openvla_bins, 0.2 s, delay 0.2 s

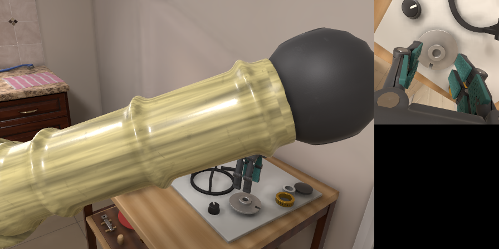R 174 161 879, -4 92 39, 54 -31 78, 56. Camera 602, 3 -91 -40

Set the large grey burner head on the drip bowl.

128 129 128 128 127 127 127
